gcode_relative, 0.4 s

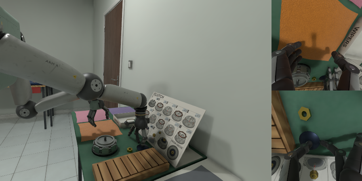R 675 -49 22, 0 -15 -99, -1 99 -15, 22, tips 0 -22 146, 23 102 129, 0 18 147, -23 103 129. L 502 186 80, 21 -1 -98, 94 28 20, 86, tips 0 52 145, 23 -50 146, 0 -51 146, -23 -51 147. Base. Camera 296 -658 458, 46 86 -19, 89 -46 7

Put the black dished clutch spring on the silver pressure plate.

T1 G91 G1 X-6.2 Y8.3 Z0.6 A0.0 B0.0 C0.0 S20.8
T1 M100 (thumb) 0.0 2.4 -0.5
T2 G91 G1 X0.0 Y0.0 Z0.0 A0.0 B0.0 C0.0 S86.3
